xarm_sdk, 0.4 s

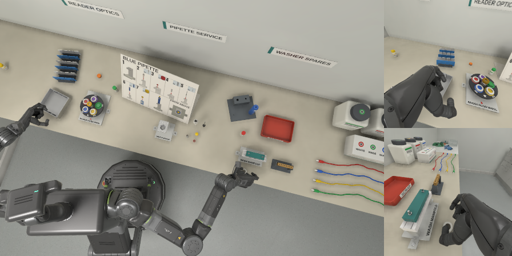R 156 -779 66, 46 -23 -86, -45 -89 0, 28, tips 16 17 107, 16 77 108, 6 43 74, -10 40 66, -22 39 59. L 458 257 142, 15 -64 -76, -97 -25 1, 28, tips 16 -17 107, 16 -77 108, 6 -43 74, -10 -40 66, -21 -39 60. Base. Camera 150 -481 1357, 18 -1 -98, -2 -100 0
right.set_servo_cartesian([156.0, -779.1, 65.9, -180.0, -31.0, -26.6])
right.set_gripper_position(251)
right.move_thumb(15.9, 17.0, 106.5)
right.move_index(16.3, 77.4, 107.8)
right.move_middle(6.4, 43.4, 74.3)
right.move_ring(-10.0, 40.2, 66.1)
right.move_little(-21.6, 39.4, 59.4)
left.set_servo_cartesian([457.7, 256.6, 141.8, 178.9, -40.9, -74.7])
left.set_gripper_position(252)
left.move_thumb(15.6, -16.6, 106.7)
left.move_index(16.0, -76.9, 107.7)
left.move_middle(6.5, -43.2, 73.7)
left.move_ring(-10.1, -40.1, 66.3)
left.move_little(-21.5, -39.4, 59.8)
base.move(0.0, 0.0, 0.0)

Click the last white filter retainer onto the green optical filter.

right.set_servo_cartesian([155.7, -779.1, 25.3, -180.5, -31.2, -27.5])
right.move_thumb(16.0, 17.0, 106.4)
right.move_index(15.7, 77.3, 107.8)
right.move_middle(6.5, 43.4, 74.0)
right.move_ring(-10.0, 40.2, 65.6)
right.move_little(-21.3, 39.4, 59.0)
left.set_servo_cartesian([457.9, 256.6, 141.8, 178.9, -40.9, -74.7])
left.set_gripper_position(253)
left.move_thumb(16.2, -15.9, 106.5)
left.move_index(15.8, -77.3, 107.6)
left.move_middle(6.5, -43.2, 73.8)
left.move_ring(-10.1, -40.1, 66.4)
left.move_little(-21.3, -39.4, 59.9)
